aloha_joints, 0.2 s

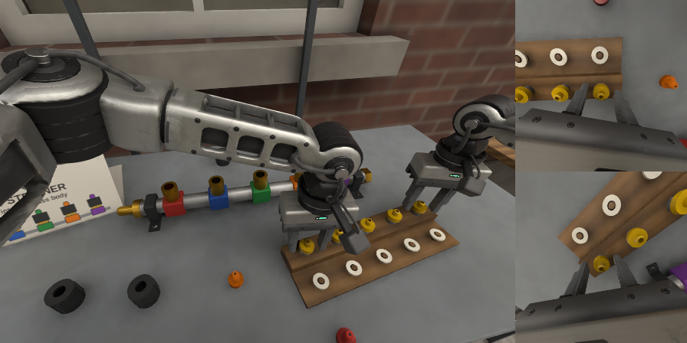R joints 91 72 -98 100 -91 82 -141, 423 -387 872, 1 0 -100, 21 98 0, 45. L joints 98 -8 -105 87 -81 74 -88, 349 -116 872, 0 0 -100, 0 100 0, 45. Torso joints 365. Base. Camera 124 -7 1247, 76 -6 -65, -8 -100 0
[1.712, -0.137, -1.834, 1.512, -1.409, 1.300, -1.533, 0.41, 1.589, 1.263, -1.718, 1.738, -1.589, 1.436, -2.456, 0.41, 0.365, 0.000, 0.000, 0.000]

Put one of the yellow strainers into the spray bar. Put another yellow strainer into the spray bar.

[1.712, -0.137, -1.834, 1.512, -1.409, 1.300, -1.533, 0.21, 1.589, 1.263, -1.718, 1.738, -1.589, 1.437, -2.456, 0.21, 0.365, 0.000, 0.000, 0.000]
